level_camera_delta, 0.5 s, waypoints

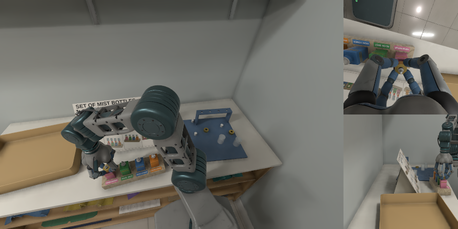R -290 601 280, 0 100 0, -94 0 35, 25, tips 0 -22 156, 22 0 157, 0 22 156, -22 0 156. Base. Camera 719, 0 70 72, 100 0 0

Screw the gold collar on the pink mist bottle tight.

R500501500500626500485t500509496i482500491m500483491r516500492 B500500500
